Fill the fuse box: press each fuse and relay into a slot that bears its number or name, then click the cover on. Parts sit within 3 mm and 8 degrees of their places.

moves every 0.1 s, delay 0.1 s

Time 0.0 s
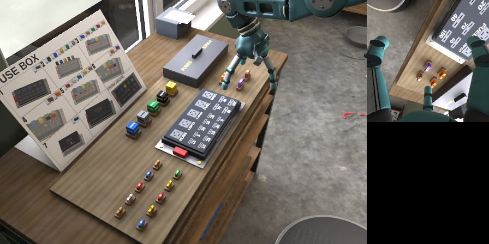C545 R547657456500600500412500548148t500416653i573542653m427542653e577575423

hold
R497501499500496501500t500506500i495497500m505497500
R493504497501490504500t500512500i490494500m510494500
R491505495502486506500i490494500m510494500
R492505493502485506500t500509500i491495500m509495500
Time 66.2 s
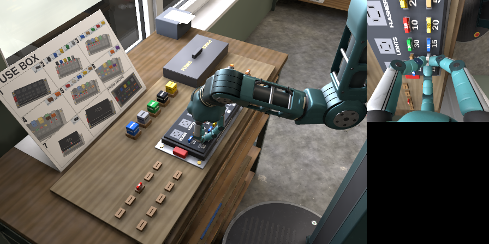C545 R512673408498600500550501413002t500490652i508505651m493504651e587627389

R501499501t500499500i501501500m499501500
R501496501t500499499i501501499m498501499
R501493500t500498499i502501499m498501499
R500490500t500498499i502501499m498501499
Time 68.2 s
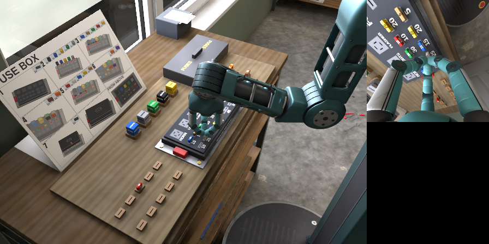C545 R512668410500600500500500400000t500491653i507504654m493504654e576627390

R500502500m507496496
R500504500t500504497
R500506500
R500508500
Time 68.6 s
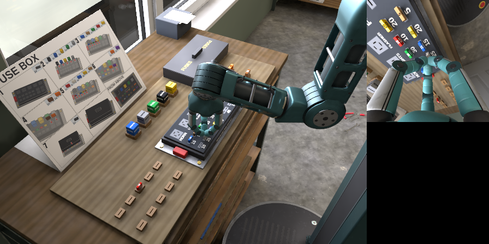C545 R512669410500600500500500400000t500492653i506504653m493504653e576627390

R500509500
R500509500500500500500
Rt500504498
hold
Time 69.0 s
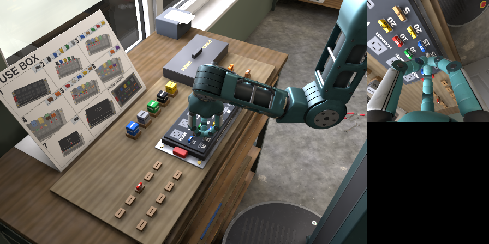C545 R512669410500600500499500400000t500492653i506503652m493504653e576627390

hold
R500503500
R500498500
R497492498t500503498
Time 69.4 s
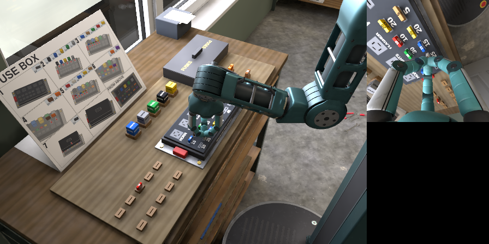C545 R512669410500600500499500400000t500492652i506503652m493504653e576627390

R492487493i495497497m506497497
R480488482500495500500t500500499i498499498m502499498
R468492472500490500500t500495500i505503499m496503499
R460497466500487500500t500492500i509505499m491505499
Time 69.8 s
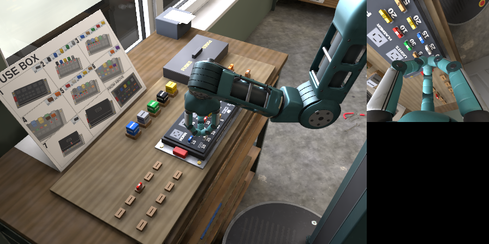C545 R508665406500600500502500400000t500491652i507504653m493504653e572627390

R457501463500485500500i509505500
R456504462500484500500
R457505463500484501500i502501500
R458508463499484501500
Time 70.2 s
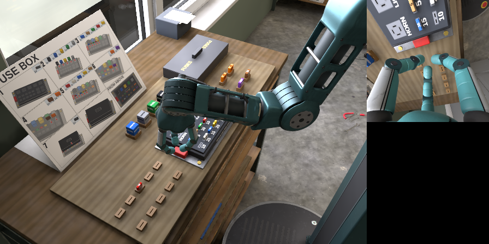C545 R491665391501600501523501403017t500484652i515509652m485508652e557624385

R459511464499485501500i499500500m501500500
R462517467499486501500
R468521472499488501500
R481521483499493501500
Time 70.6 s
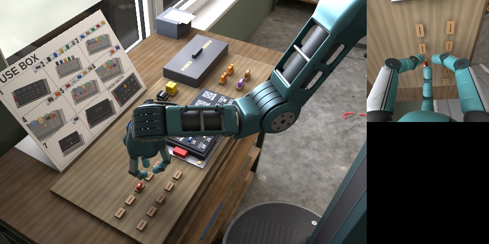C545 R472671375501600501546500411017t500483652i515509652m485509652e541617378

R492517494
R499511500i499500500
hold
R500501501500500500500
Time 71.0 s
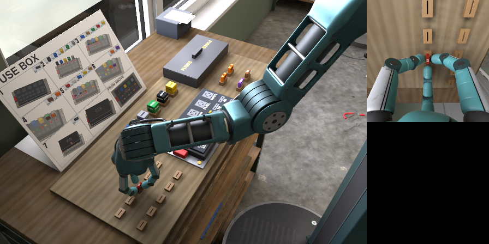C545 R468677371500600500549500413017t500483652i515508652m485508652e540616377

R500500501
hold
Rt500502500i498499500m502499500
R500501499t500502499i497498499m503498499
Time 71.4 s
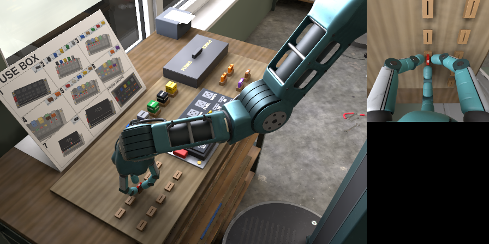C545 R468677372500600500550500413016t500483652i514508652m485508652e540616377

R499503499t500505498i494497497m506496497
Rt500504500i497498500m503498500
Ri498499501m502499501
Ri502501502m501499502
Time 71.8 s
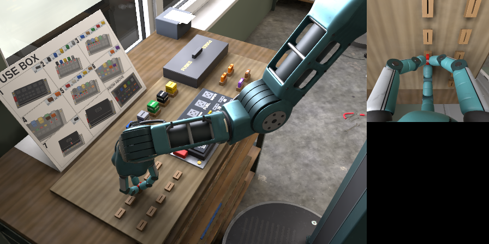C545 R468678371500600500549500413007t500488652i510506652m490506652e539616376

Rt500497501i503502501m503498501
Rm504498500
Rm505497500
Rt500504498i495497498m504498497
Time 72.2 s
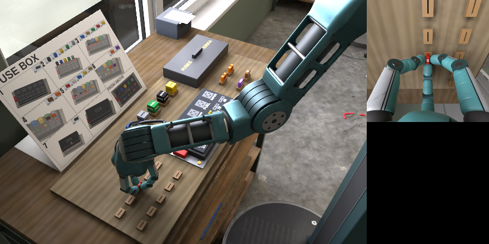C545 R468678371500600500550500413010t500485653i513508653m491505653e539616376

Rt500508497i490494496m507496495
Rt500508497i490494495m508496494
Rt500504498i494497497m505497497
Rt500503499i496498498m504498498
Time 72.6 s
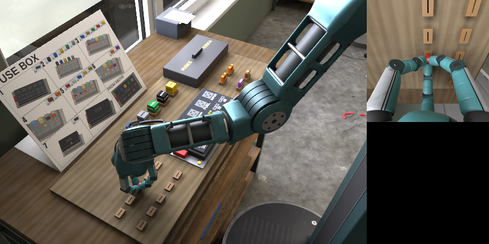C545 R468678371500600500550500413002t500489651i509505651m494504651e539616376

R500499500
R501492501t500504498i495497497m505497497
R505485504
R517482513t500503499i496498498m504498498
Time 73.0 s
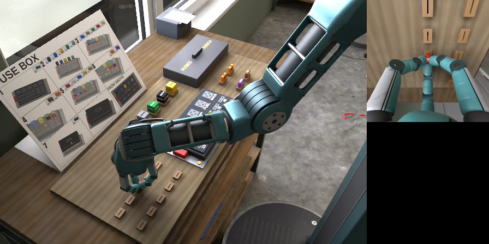C545 R469675372500600500550500413002t500489651i509505652m494504651e540616377

R530483523t500503499
R540485530t500504498i495497497m505497497
R545488533i494497497
R547492534t500505497i493497496m506497496
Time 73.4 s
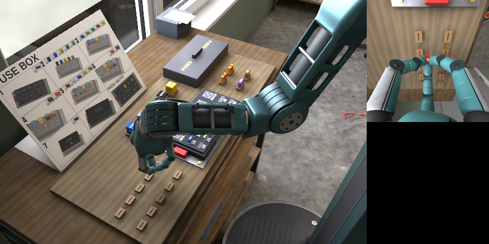C545 R481669381500600500549500413002t500489652i509505652m493504651e551622382

R547495534
R546498534
R543501532m505497497
R533506525
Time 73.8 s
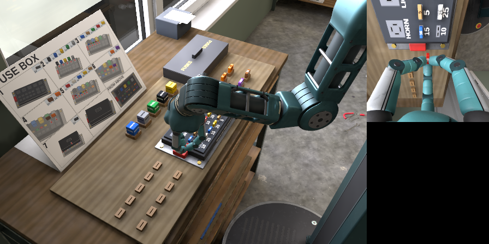C545 R501667396500600500549500413002t500490651i509505651m494504651e571627388

R521509516t500503498i495498497m504498498
R509507507t500503499i496498498m503498499
R503503502i496498498
Rt500503499i496498498
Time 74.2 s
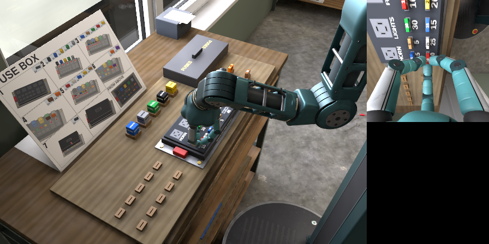C545 R509670402500600500549500413003t500489651i509505651m493504651e582627390

Ri496498498
Rt500504498i494497497m505497497
R499500499502500500500t500508496i489495494m509495494
R498501498504499499500t500510495i486493492m512493492
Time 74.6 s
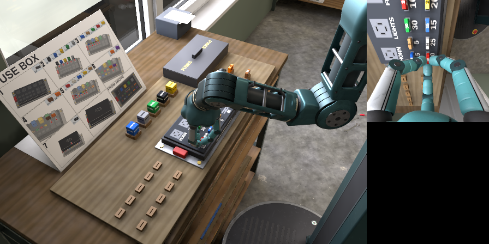C545 R509670402500600501549501413002t500490651i509505651m494504651e582627390

R499503498t500510495i486493492
R500505499i487494492
R500507500i487494492
R500507500t500511494i486493491m512493492
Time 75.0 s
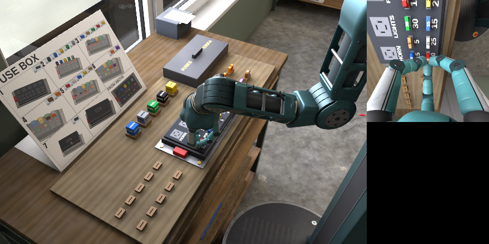C545 R508671401501600504550503414001t500490651i508505651m494503651e581627390

R501508500t500512493i484492490m514492490
R501510501t500514492i483491489m516491489
Ri482491488m517491488
Ri482491488
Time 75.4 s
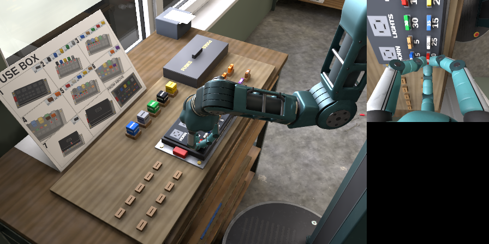C545 R508673401500600504550503414000t500491651i508505650m495503650e581627390

R501505501i482491488m516491489
Ri482491488
Rt500510495i486493492m512493492
R501502501t500504498i495497497m504498497
R501500501t500499500i501500500m499500500
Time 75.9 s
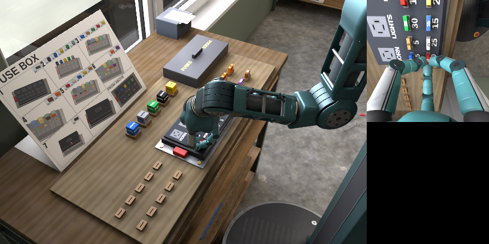C545 R508673401500600504550503414001t500490651i509505651m495503650e581627390

Rt500499500
R501499501t500498500i501501500m499501500
R503493504i501501500m499501500
R505486510
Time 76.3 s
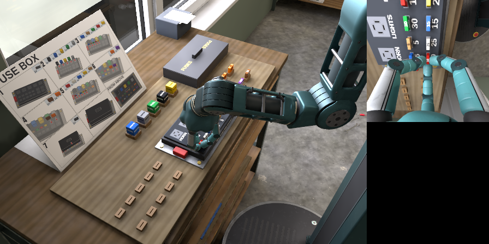C545 R508672401501600503550503414005t500488651i510506651m492504651e581627390

R512483523500501500500t500492500i507504500m491505500
R519484536500503500500t500492501i507504501m490506500
R524487544500505500500t500492501i507504501m491505500
R525490547500507500500i504502501m496503501
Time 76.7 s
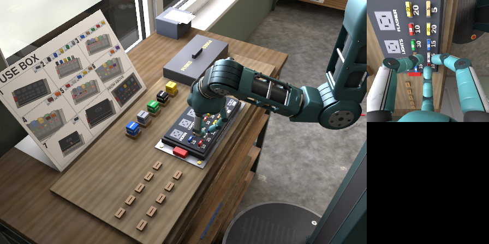C545 R514666413501600503548502412021t500481652i516509651m484509651e585627390

R525493548500508500500i502501501
R524495548500509500500
R524496548500510500500
R525497549500510500500
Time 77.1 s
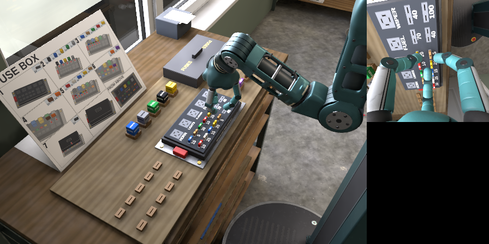C545 R526663435501600501535501406026t500479652i519511652m481511652e586627387

R525498549501510500500
R525499549501511500500
R524500549500511500500
R525502549500511500500
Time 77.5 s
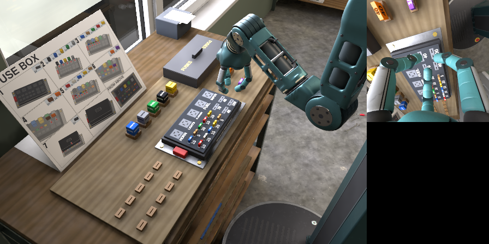C545 R536662453500600501522501402026t500479652i519511652m481511652e582627389

R525504549500510500500
R524506548501509500500
R524509548501509500500
R523512545500508500500
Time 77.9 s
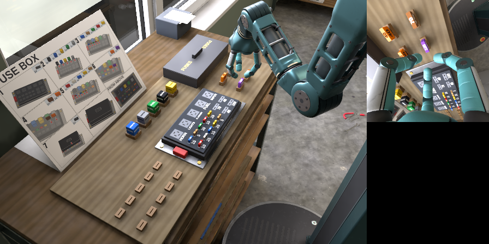C545 R548665476500600500506500400026t500479652i519511652m481511652e575626401

R519518537500506500500
R512523526501504500500
R505521513
R501516503
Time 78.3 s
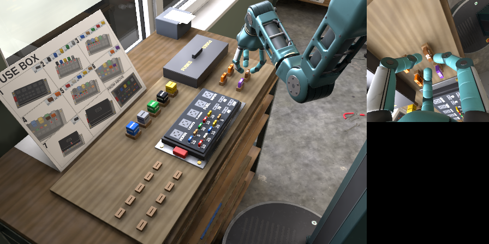C545 R554672488500600499500499400026t500479652i519511652m481511652e574625408

R500509499
hold
R499500500
hold
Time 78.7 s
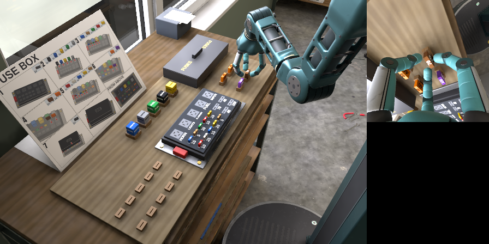C545 R554675488500600500500500400026t500479652i519511652m481511652e575625408

hold
hold
R500500501
Rt500502500i498499500m502499500
R501500501t500504500i496498500m504498500
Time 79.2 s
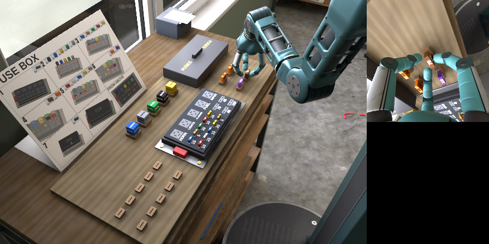C545 R554675488500600500500500400026t500479652i518511652m481511652e574625408

hold
Rt500504500i496498500m504498500
Rt500504500i496498500m504498500
Rt500504500i496498500m504498500
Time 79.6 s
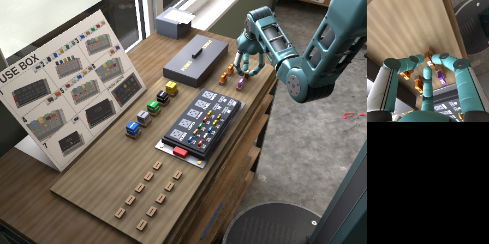C545 R554675488500600500500500400017t500483652i515508652m485509652e575625408

Rt500504500i498499500m504498500
Rt500499500i500500499m505497500
Ri500500499
hold
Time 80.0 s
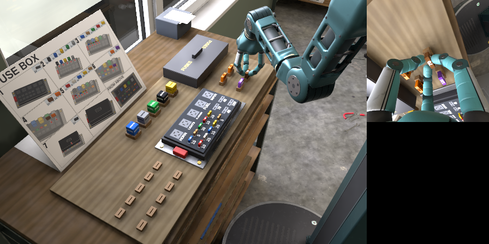C545 R554675488500600500500500400013t500485652i515509653m489506653e575625408

Rt500510496i487492494m511494493
Rt500519491i476486485m521488484
Rt500524486i469482477m528484476
Rm526485478
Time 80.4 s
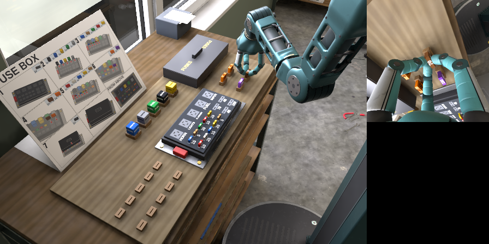C545 R554675488500600500500500400005t500492650i514508652m493504651e575625408

R500499500t500517489
R500491500m524486480
R498483498
R492478489
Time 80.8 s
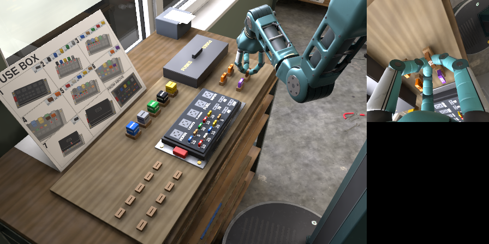C545 R553672488500600500500500400003t500493649i514508652m494504650e574625408

R484478478
R476482467499500499500
R471487460498501498500
R469492457497501498500
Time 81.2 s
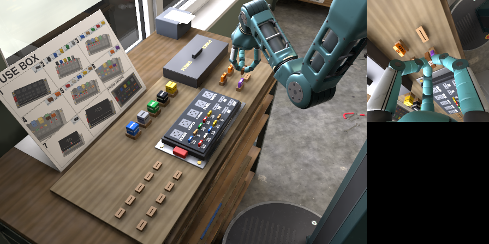C545 R544664475501600500499500400003t500493649i514508652m494504650e574626402

R469495457497501498500
R469499457497501498500
R469501457497501498500
R469503458497501498500
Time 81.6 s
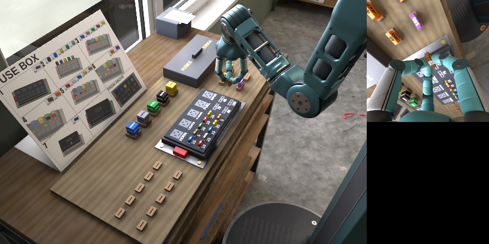C545 R533663459504600497498497400003t500493649i514508652m494504650e573627398

R471506461497501499500
R478509471
R487511482
R495507492499500499500
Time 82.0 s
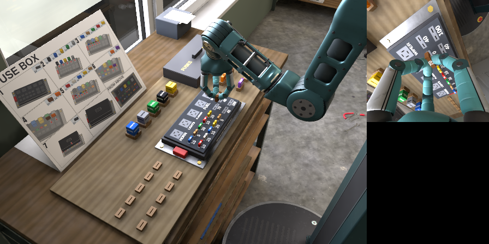C545 R523666445505600495497495400003t500493649i514508652m494504650e572627396

hold
R500500501499500500500
hold
hold
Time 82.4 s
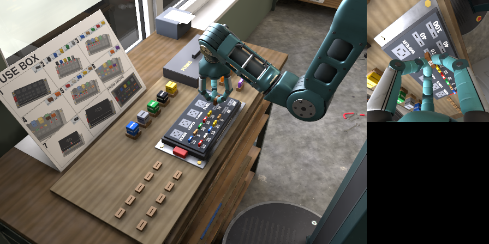C545 R522667444506600493497494400003t500493649i514508652m494504650e571627396

R499501499500501502500
R499502499501501502500
R500503500
R500505500
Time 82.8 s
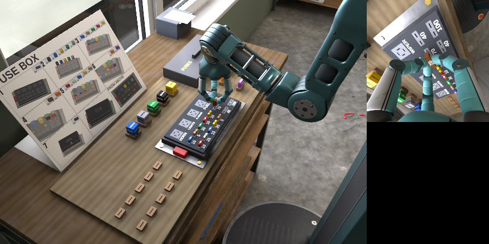C545 R522668443504600494496494400003t500493649i514508652m494504650e572627395

R500506500
R500507500
R500508500
R500509500
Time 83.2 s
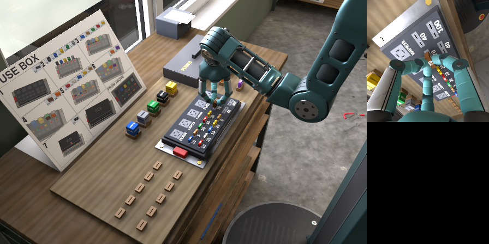C545 R522670444504600494496495400003t500493649i514508652m494503650e573627395

R500510500
R500512500
hold
hold
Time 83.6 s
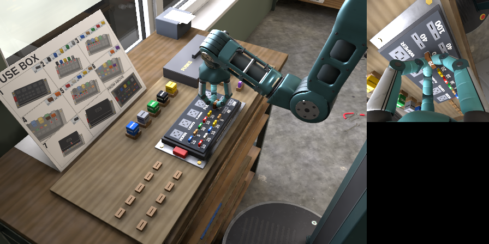C545 R522671444504600495496495400003t500493649i514508652m494503650e573627395

R500504499t500515490i470483478m523487481
R500501499t500509494i477487485m516491488
R500500500t500495501i492496496m500500498
R500499500t500486503i503502500m488507502
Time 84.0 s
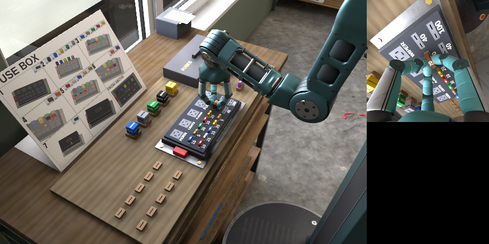C545 R522671444504600494496494400003t500493649i514508652m494503650e573627395

R500493500500500501500t500485504i505503500m486508503
R500486502t500486503i505503500m486508503
R503482514t500495502m493504502
R507483527501500501500i501501500m498501500
